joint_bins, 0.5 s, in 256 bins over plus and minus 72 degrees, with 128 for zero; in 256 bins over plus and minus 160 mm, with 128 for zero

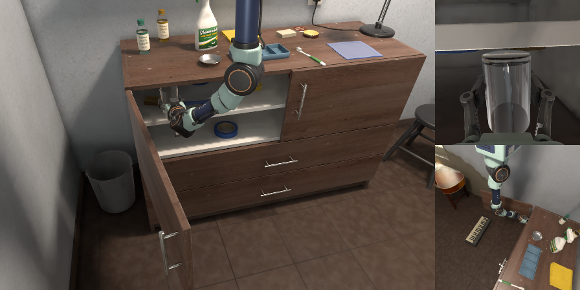R joints 123 -10 59 -112 -55 -45, -326 -180 728, -98 -12 -14, 12 -99 -1, 65. Torso joints 301. Base. Camera 817 -235 1392, -77 17 -62, 21 98 1

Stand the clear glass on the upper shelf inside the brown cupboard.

133 133 119 121 130 135 147 128 128 128 128
